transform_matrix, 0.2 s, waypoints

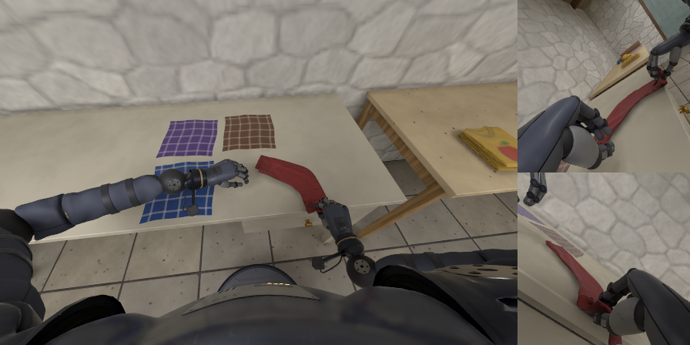R 346 -239 821, 61 3 -79, 79 4 61, 5, tips 15 38 125, 21 58 127, 4 58 126, -13 50 122, -28 52 109. L 445 23 878, 17 -50 -85, -29 80 -53, 8, tips 15 -35 124, 21 -58 125, 4 -58 125, -12 -59 122, -28 -61 109. Base. Head -5 55. Camera 122 -6 1394, 57 -5 -82, -9 -100 0
right matrix: -0.046 0.789 0.612 0.346 0.999 0.037 0.027 -0.239 -0.001 0.613 -0.790 0.821; gripper: 0.005; thumb: 0.015 0.038 0.125; index: 0.021 0.058 0.127; middle: 0.004 0.058 0.126; ring: -0.013 0.050 0.122; little: -0.028 0.052 0.109
left matrix: -0.942 -0.288 0.175 0.445 -0.336 0.797 -0.501 0.023 0.005 -0.530 -0.848 0.878; gripper: 0.008; thumb: 0.015 -0.035 0.124; index: 0.021 -0.058 0.125; middle: 0.004 -0.058 0.125; ring: -0.012 -0.059 0.122; little: -0.028 -0.061 0.109
base: 0.000 0.000 0.000
head: -0.088 0.959

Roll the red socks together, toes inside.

right matrix: -0.079 0.930 0.359 0.350 0.997 0.074 0.029 -0.239 0.001 0.360 -0.933 0.838; gripper: 0.000; thumb: 0.016 0.054 0.120; index: 0.020 0.047 0.123; middle: 0.004 0.053 0.124; ring: -0.012 0.049 0.122
left matrix: -0.939 -0.294 0.179 0.446 -0.344 0.795 -0.499 0.023 0.005 -0.530 -0.848 0.878
base: 0.000 0.000 0.001
head: -0.082 0.959
